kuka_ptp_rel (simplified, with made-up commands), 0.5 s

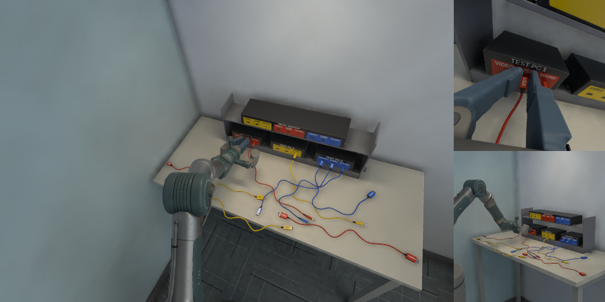R joints -16 50 92 -143 36 -24, 840 146 73, 94 -9 -34, -10 -100 1, 14. Torso joints 26. Base. Camera 139 -175 945, 54 34 -77, 38 -91 -13

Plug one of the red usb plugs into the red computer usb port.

PTP_REL {A1 -0.29, A2 -0.75, A3 1.86, A4 -0.80, A5 0.93, A6 0.98}
GRIP(0.0)
SET_base({forward 0.1, left 0.0, turn_left -0.01})
